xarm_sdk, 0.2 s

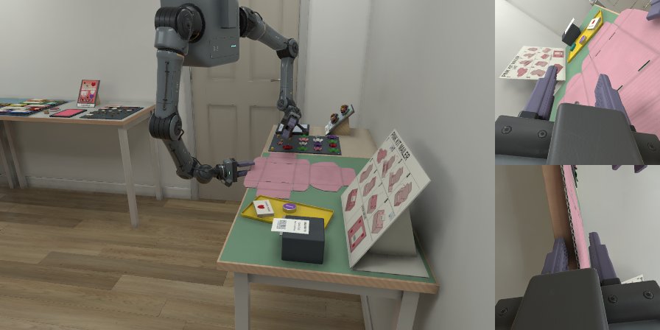R 187 27 3, 68 73 0, 0 0 100, 30. L 281 217 130, 25 -96 -9, -43 -3 -90, 50. Base. Camera 846 -1294 605, -42 83 -37, 89 45 -1
right.set_servo_cartesian([187.2, 26.9, 3.0, 89.9, -0.2, 137.0])
right.set_gripper_position(271)
left.set_servo_cartesian([280.9, 216.9, 130.0, -95.4, -24.7, -163.0])
left.set_gripper_position(456)
base.move(0.0, 0.0, 0.0)

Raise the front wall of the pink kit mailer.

right.set_servo_cartesian([186.9, 26.6, 3.0, 90.0, -0.2, 137.0])
right.set_gripper_position(0)
left.set_servo_cartesian([281.0, 216.9, 130.2, -95.4, -24.8, -162.9])
